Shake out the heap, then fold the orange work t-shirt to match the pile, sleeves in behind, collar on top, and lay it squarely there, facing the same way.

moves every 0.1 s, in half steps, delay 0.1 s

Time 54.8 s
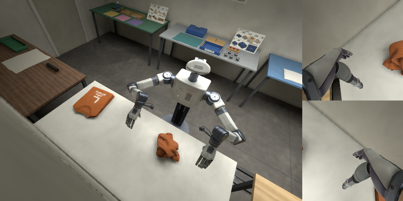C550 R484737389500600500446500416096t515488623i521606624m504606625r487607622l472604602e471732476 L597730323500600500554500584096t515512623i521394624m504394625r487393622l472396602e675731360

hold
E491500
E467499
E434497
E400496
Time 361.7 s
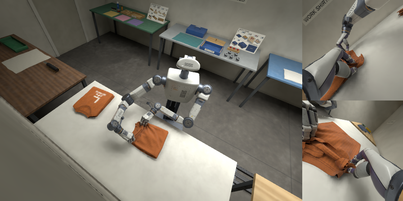C550 R476786373525596490589473463005t517535625i522555627m509555627r488546622l472549610e460758461 L496791417461583459556556560003t516463624i521445626m505445626r487449623l472450610e603774413

R501478498500508500500 L503476497503494503500
R502474500500510500500 L503466497503492505500
R501470498500510500500 L503460497503492505500i498526488
R501468498498510500500 L503458497505492505500
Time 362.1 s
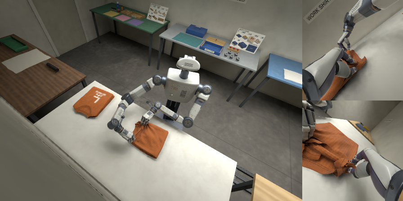C550 R477782372525596489587473458005t517536625i522555627m509555628r488546622l472549610e459757462 L497787416461583459552556564002t516463624i521445627m506446626r487450622l472450610e603776415

R503468495500510500500 L503456497505492505500m499514493
R503468497500510500500 L505454497504490507500
R503468497500510500500 L505458497504490507500m501514493e487490499
R501472498500510500500 L503462497503492505500t505461479
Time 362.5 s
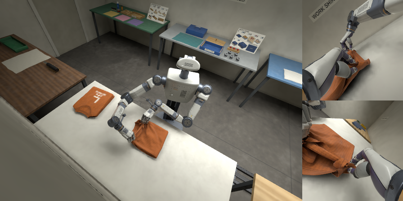C550 R477776372524596487584473453005t517536625i522555627m509555628r488546622l472549610e457756463 L498778415460582459546556569002t516463624i521446627m501447626r487451622l472450610e601775415

R501476498500508500500 L502466500503494503500e488484493
R501480498500506500500 L502474500503494503500i497526488m500514493e489484490
R501486498 L502484500
R502494500500502500500
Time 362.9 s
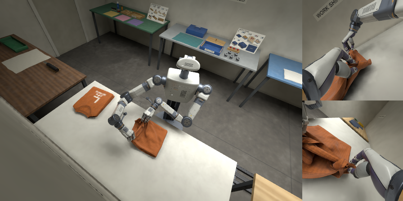C550 R477771371523596486581473448005t516536625i522555627m509555628r488546622l472549610e456755464 L498772415459582460542556572002t517464624i522447627m509447626r487451622l472450610e599772414

hold
hold
hold
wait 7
R505488495500504500500 L507488496501496504500
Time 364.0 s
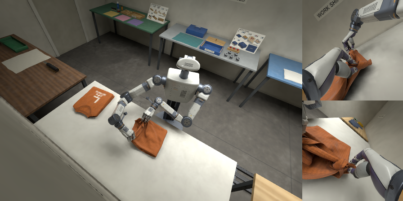C550 R478771371523596486581473448005t516536625i522555627m509555628r488546622l472549610e456755464 L498772415459582460541556572002t517464624i522447626m509447626r487451622l472450610e598772414

R510476491498508500500 L514474490502492508500e502486485
R516464488498510499500 L519464487503490512500e502474475
R518460487498510499500 L521462485503488514500e502476475
R519458485498512499500 L523460484503486514500e501476479
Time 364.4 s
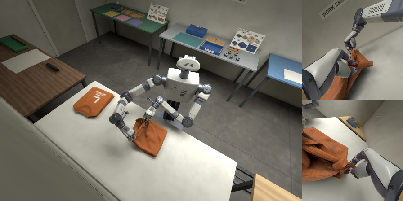C550 R480766369523596483578472444005t516536625i522555627m510555628r488546622l472549610e456754464 L501767413457580458535557574002t517464624i522447626m509447626r487451622l472450610e599769411

R520456483498512499500 L524456482504484516500e500470475
R520452481498514499500 L524452480506484515500e499462471
R521450478498514499500 L525452477506484517500e501458469
R521448476497516497500 L526448473506482517500e500450465
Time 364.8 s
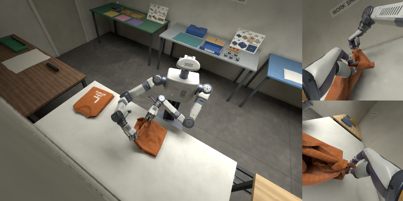C550 R484757366522596480573470438005t515536625i522555627m510556628r488546622l472549610e456752462 L505758409453577456521558579002t516464624i522447626m509447626r487451622l472450610e599764407

R520446474497516497500 L526446473505480519500e499442463
R519444475497516497500 L526444471505480519500e498436466
R518440473498518499500 L526442471507480519500e502430465
R520440472498518499500 L527442469507480521500e503430468
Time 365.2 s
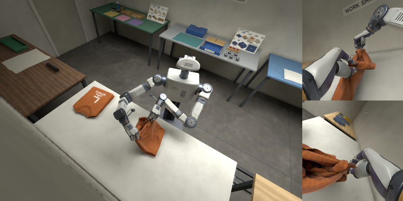C550 R488747361522595477565468431005t515536625i522554626m510556628r488546622l472549610e456749458 L510747404448572453503557582002t516464624i522447626m509447626r487451622l472451610e599753400

R520440471497518497500m495483491 L527440469507480521500e505436472
R519440469495518497500 L527438469506480523500t505460479e501490496
R517438467493520498500 L526436465508478523500e494552524
R518434465493520498500 L525438461508478525500e485576541
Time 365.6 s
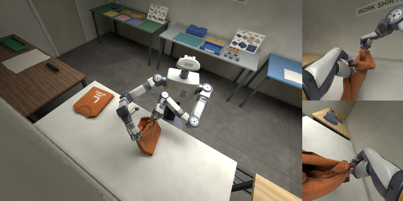C550 R491735355521594472556465425004t513536625i522554626m503556628r488546622l472549610e458745452 L515735398444566449484552584002t515464624i521447626m509447627r487451622l472451610e600743395

R517430461493520496500i497475488 L526436455508478525500e484554535
R516432457493520496500 L525434453507478527500e483526523
R513434453491520498500 L523434449507478527500e481506515
R509434453491520498500 L518436448507478527500
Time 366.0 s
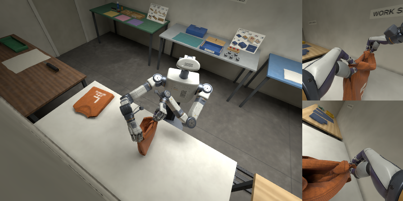C550 R495722347519592466544461419004t512536624i522555627m503556628r488546622l472549610e460739445 L520723389441559444464543583002t515464624i521448626m509447627r487450622l472451610e598754401

R505436452491520498500 L514438447506478525500
R499444453493520496500 L510444448506478525500e486470495
R493450456493520496500 L508450449506480525500e489464490
R486456458491518498500 L502456448506480523500e496460484
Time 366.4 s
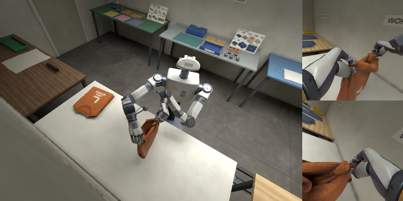C550 R495710338516590459533456416004t511536624i521554626m503556628r487547622l472549610e465733437 L523711378440551439446531578002t514465624i521448626m509447627r487450622l472451610e594751402

R482464461491516498500 L498462449505482521500e498458484
R476468461491516498500 L493466448505484519500e503454481
R472472460492514500500 L492472449502488516500e505454480
R469474456492512500500 L489474445501488514500e507450480
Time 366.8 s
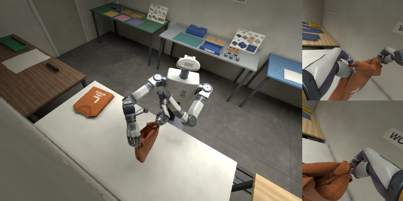C550 R492703330513587453523451416004t511536624i521554626m503556628r487547622l472549610e468728433 L523704368440545433434520573002t514464624i521448626m509447627r487450622l472451610e594743399

R470476454492512500500 L484476442501488514500e509442479
R468480454492512500500 L482478443501488512500e508438482
R469482456492512500500t509541479 L480482443501490512500e508438484
R467486457492510500500 L480484445501492512500e503442489
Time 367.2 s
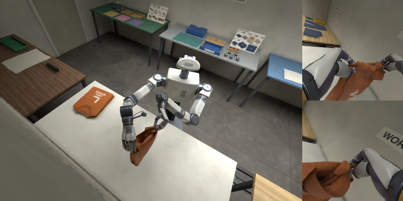C550 R486698321510585448517447417004t511536624i521554626m503556628r487547622l472549610e472723429 L520699356442540429427513567002t514464624i521448626m509447627r487450622l472451610e596732395

R469486456491510498500 L478486446502492510500e499452496
R469490458494510499500 L477490450502492510500e494456501
R472492462494510499500m502482490 L476494454502492508500e492456502
R473494463494508499500e514490488 L479494458500492508500e491456504
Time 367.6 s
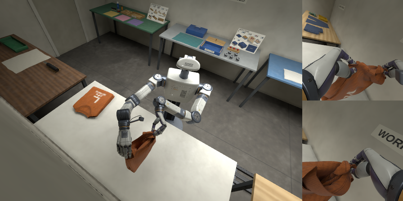C550 R480696312507583444511444418004t510537624i521554627m503556628r487547622l472549610e476718425 L516697346443536426423507563002t514464624i521448626m509447627r487450622l472451610e595723394

R478498468494506499500e519478483 L483496463500494508500e491464506
R484496477496504501500e514480490 L488496476e496474501
Le496488501
hold
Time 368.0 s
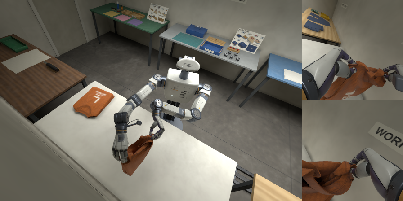C550 R476696306506581442508441419003t510537624i522554626m508557629r487547622l472549610e479714423 L513696339444534424420503561002t514464624i521448626m509447627r487450622l472451610e594716395

L500500502
L500500500
hold
hold
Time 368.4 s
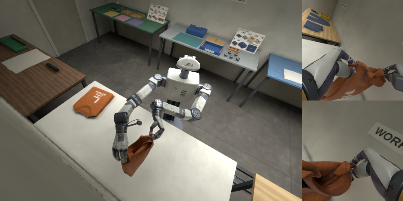C550 R476695307505581441508441420003t510537624i522553626m508557629r487547622l472549610e479714423 L512696339444534424421503561002t514464624i521448626m509447627r487450622l472451610e594716395

hold
hold
hold
hold
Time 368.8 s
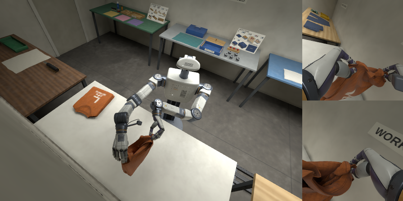C550 R476695307505581441508441420003t510537624i522553626m508557629r487547622l472549610e479714423 L513696339444534424421504561002t514464624i521448626m509447627r487450622l472451610e594716395

hold
B500500497
B500500490
B500500480
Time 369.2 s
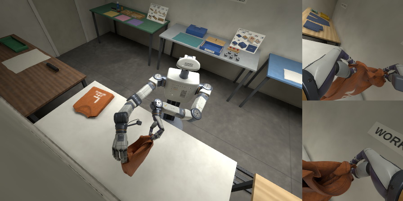C550 R475695307505581441507441419003t510537624i522553626m508557629r487547622l472549610e479714423 L512696340443534425421503561002t514464624i521448626m509447627r487450622l472451610e594716395

B500500471
B500500463
B500500456
B500500448
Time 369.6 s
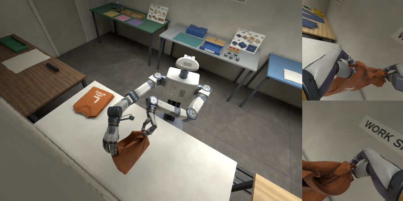C550 R458695318499581441500441419003t509537624i522553626m508557628r487547622l472549610e474714432 L497696347437534430427504568002t514464624i521448626m509447627r487450622l472451610e586716394

B500500441
B500500436
B500500429
B500500426
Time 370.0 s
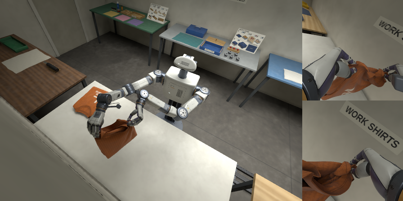C550 R428696344489581442485441421002t509538624i522553626m508557628r487547622l472549610e464714452 L472696366425534443440504580002t514465624i521448626m509447627r487450622l472451610e568715396

B500500422
R501498502 B500500420
B500500418
Rt512539479 B500500416
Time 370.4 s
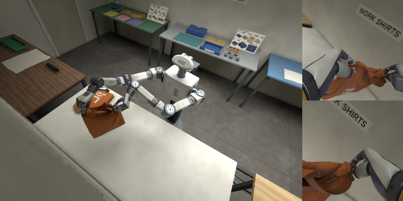C550 R396695386476581446467441426002t508538624i521552626m508557628r487547622l472549610e457714481 L445696396414534462461504592002t514465625i521449626m509448626r487451622l472451610e546715403

B500500416
B500500418
B500500420
B500500424
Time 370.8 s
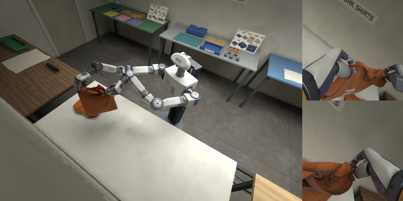C550 R375695437463581454450441437002t507538624i521552626m508557628r487547622l472549610e457714514 L424696435407534484484504599002t514465625i521449626m509448626r487451622l472451610e523715417

B500500427
B500500432
B500500438
B500500443
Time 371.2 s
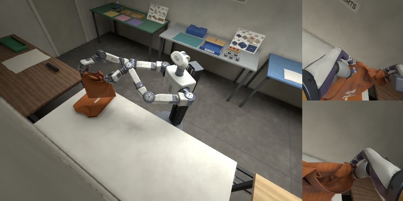C550 R367695483454581463438441449001t506538623i521552626m508557628r487547622l472549610e464714542 L415696471406534504506504600002t514465625i521449626m509448626r487452622l472451610e508715432

Lt506458478 B500500451
B500500459
B500500466
B500500475
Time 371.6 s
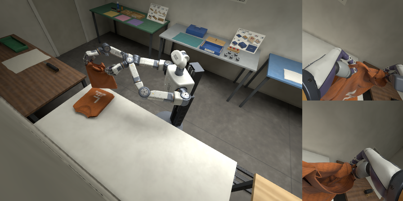C550 R367695514449581469431441458001t506538623i521551626m508557628r487547622l472549610e472714560 L413696495407534517520504598002t514466625i521449626m509448626r488452621l472451610e499715445

B500500484
B500500493
hold
hold
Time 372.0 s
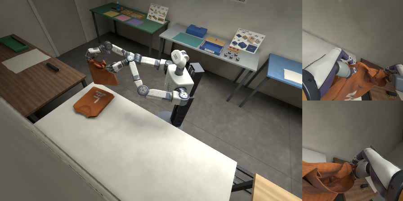C550 R368695523448581472429441461001t505538623i521551626m508557628r487547622l472549610e476714566 L413696503408534521524504597002t514466625i521449626m509449626r488452621l472451610e496715450

hold
hold
hold
hold
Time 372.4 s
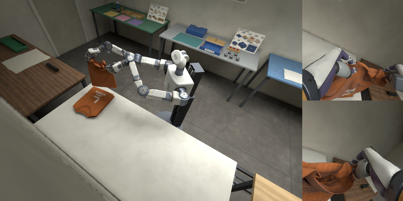C550 R368695523448581472429441461001t505538623i521551626m508557628r487547622l472549610e476714566 L413696502408534521524504597002t514466625i521449626m509449626r488452621l472451610e496716450

hold
hold
hold
hold
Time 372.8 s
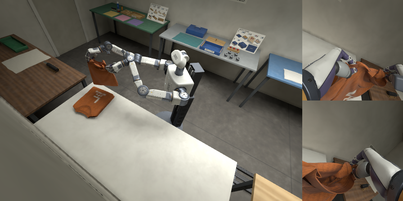C550 R368695523448581472429441461001t505538623i521551626m508557628r487547622l472549610e476714566 L413696502408534521524503597002t514466625i521449626m509449626r488452621l472451610e496716450

hold
hold
hold
hold
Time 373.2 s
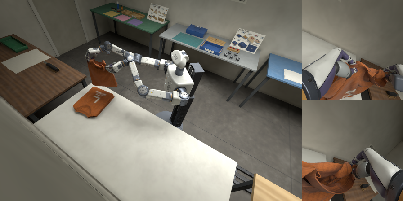C550 R368695523448581472429441461001t505538623i521551626m508557628r487547622l472549610e476714566 L413696502408534521524503597002t514466625i521449626m509449626r488452621l472451610e496716450

hold
hold
hold
hold
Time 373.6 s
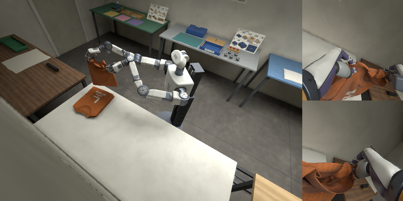C550 R368695523448581472429441461001t505538623i521551626m508557628r487547622l472549610e476714566 L413696502408534521524503597002t514466625i521449626m509449626r488452621l472451610e496715450

hold
hold
hold
hold
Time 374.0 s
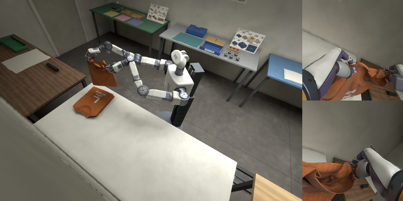C550 R368695523448581472429441461001t505538623i521551626m508557628r487547622l472549610e476714566 L413696502408534521524503597002t514466625i521449626m509449626r488452621l472451610e496715450

hold
hold
R500506500 L500506500
R500518500e500518500 L500518500e500518500
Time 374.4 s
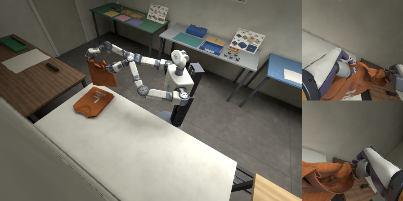C550 R368695523448581472429441461001t505538623i521551626m508557628r487547622l472549610e476714566 L413696502408534521524503597002t514466625i521449626m509449626r488452621l472451610e496715450

R500536500e500536500 L500536500e500536500
R500552500e500552502 L500552500e500550500
R500552500e500550502 L500552500e500550498
R500550500e500550502 L502550500e500548498
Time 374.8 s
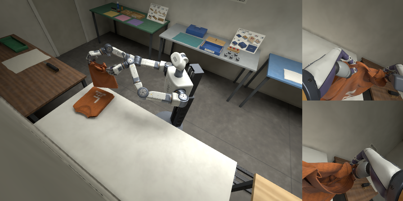C550 R368703523448581472429441461001t505538623i521551626m508557628r487547622l472549610e476721566 L413704502408534521524503597002t514466625i521449626m509449626r488452621l472451610e496722450

R500546500e500546500 L502546500e500546500
R500540500e500540500 L502538500e502538500
R500540500e500540500 L500540500e500542500
R500540500e500540500 L502540498e500542500
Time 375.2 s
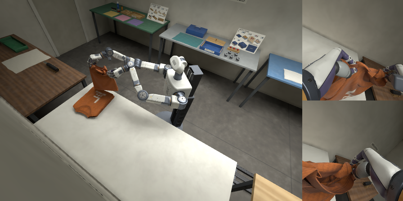C550 R368712522448581472430441461001t505538623i521551626m508557628r487547622l472549610e476730567 L413713502408534521524503597002t514466625i521449626m509449626r488452621l472451610e496730450

R500536500e499538496 L502536498e500540500
R500522500e499524496 L502522500e502526502
hold
L502500500
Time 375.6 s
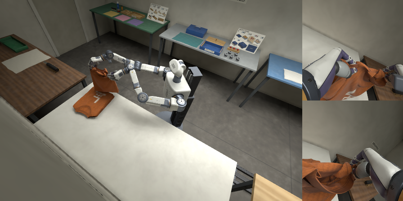C550 R368718523448581472429441461001t505538623i521551626m508557628r487547622l472549610e476737566 L413719502408534521524504597002t514466625i521449626m509449626r488452621l472451610e496738450

hold
hold
hold
hold
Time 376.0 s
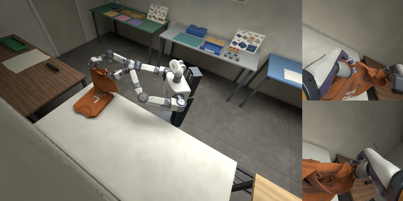C550 R368718522448581472429441461001t505538623i521551626m508557628r487547622l472549610e476737566 L413719502408534521524503597002t514466625i521449626m509449626r488452621l472451610e496738450

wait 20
L500500498
R498502502 L494500497
R493502505498502500500 L489502494e499488494
R489504506 L483504493e500482490
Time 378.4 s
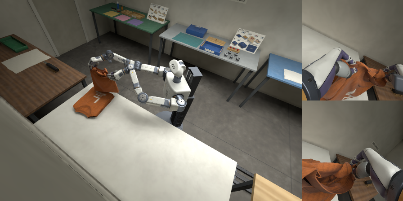C550 R368718523448581472429441461001t505538623i521551626m508557628r487547622l472549610e476737566 L413719502408534521524504597002t514466625i521449626m509449626r488452621l472451610e496738450

R487504506 L482504489e500486490
R487504506500502500500 L478504488e499488496
R486504508 L476504488e498488498
R486502510 L476504488e499484496
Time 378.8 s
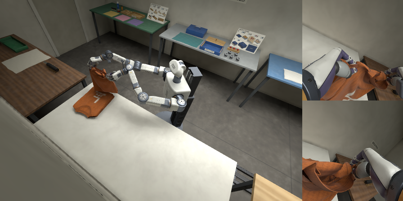C550 R366719524448581471429441462001t505538623i521551626m508557628r487547622l472549610e476736565 L409720500408534521524504597002t514466625i521449626m509449626r488452621l472451610e496736448

R486506510500502500500 L478506488500498498500e503488494
R486504508 L478504488e502486500
R487504506 L479502490e502486500
R489504506502502500500 L481504491e503488494
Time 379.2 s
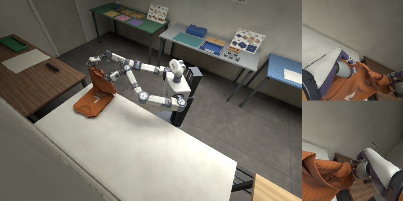C550 R363720525448581472428441463001t505538623i521551626m508557628r487547622l472549610e475733563 L404721498408534520523503597002t514466625i521449626m509449626r488452621l472451610e496733448

R491502507 L485502491e500490498
R495500503500502500500 L491502492e501492496
R498500502
hold
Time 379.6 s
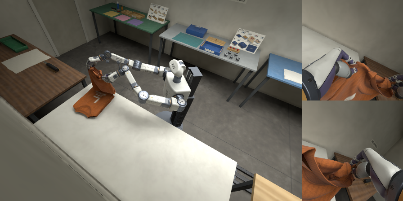C550 R361720526448581473428441463001t505538623i521551626m508557628r487547622l472549610e475731561 L401721496408534520523503597002t514466625i521449626m509449626r488452621l472451610e496731448

hold
hold
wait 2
R497500495500502502500 L499500496502500500500
R492500488499502504500 L495500491504498501500e501492494
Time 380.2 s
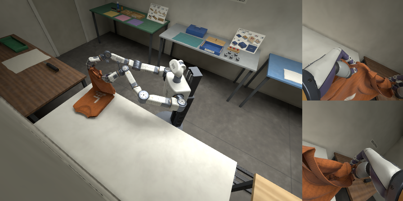C550 R361720526448581473428441464001t505538623i521551626m508557628r487547622l472549610e475732561 L401721496408534520523503597002t514466625i521449626m509449626r488452621l472451610e496730448

R489502482499502506500 L492502486504496499500e503488492
R487502480499502506500 L491500484506496499500e501486496
R488504478497504506500 L491502484506496499500e501490494
R486506475497504506500 L491504482508496499500e502492488
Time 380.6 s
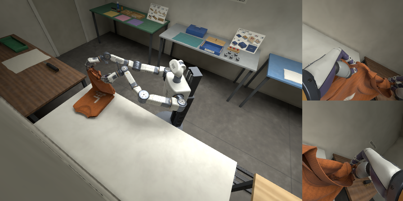C550 R359721523445579473429438465001t505538623i521551626m508557628r487547622l472549610e475732559 L399722494408533520521500598002t514466625i521449626m509449626r488452621l472451610e497729447

R484508473497506508500 L489506480508496499500e502492488
R484506473497506508500 L488506478508496499500e499494492
R484508473497504508500 L488508478511496498500e499494492
R486510473497504508500 L488508478513494498500e501496492
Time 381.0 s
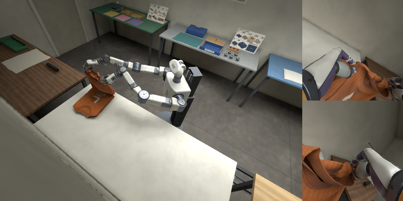C550 R356722518440576473431435469001t505538623i521551626m508557628r487547622l472549610e475733555 L397723490407533519518494598002t514466625i521449626m509449626r488452621l472451610e497727445

R486514473499504508500 L488510476514494498500e499494492
R487516471499504506500 L488514476513494498500e499496492
R486518473499504506500 L488518474513494498500e500502486
R489518472497504508500 L490520476513494498500
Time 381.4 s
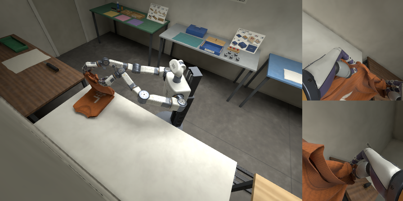C550 R353725512437573473433431472001t505538623i521551626m508557628r487547622l472549610e474734551 L394725485407532518514485598002t514466625i521449626m509449626r488452621l472451610e497726444

R490520474497504508500 L490522476514494498500
R492522476497504506500 L492522478514494500500
R492522476499502506500 L492524478512494500500
R494522475499502506500 L492524478510494500500
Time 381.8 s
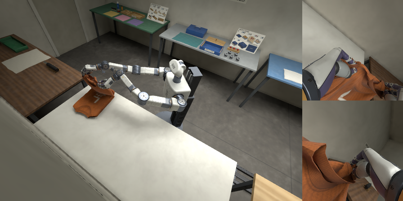C550 R352729507433569473435428475000t505539623i521551626m508557629r487547622l472549610e474737548 L392729481406530517510476597002t514466625i521449626m509449626r488452621l472451610e496729442

R494520479499502506500 L492524478511496498500
R495522483499504506500 L493522481511496498500
R496520485 L496520485508496499500
R498516486497502504500 L496518487506496499500
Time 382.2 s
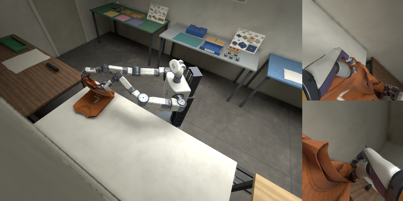C550 R350733503430567474438425476000t505539623i521551626m509557629r487547622l472549610e474740546 L391734477406530516507470595002t513466625i521449626m509448626r488452621l472451610e496731440

R497508491
L499504496
L502500500502500500500
hold
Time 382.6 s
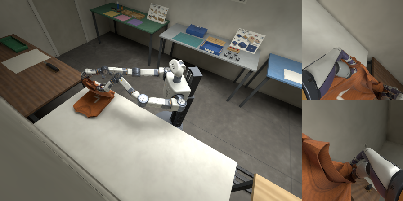C550 R350734502429565474439424478000t505539623i521551626m509557629r487547622l472549610e474742545 L390736475406530516506468595002t513466625i521449626m509448626r488452621l472451610e496733439

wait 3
R501500504
hold
L500500500
hold
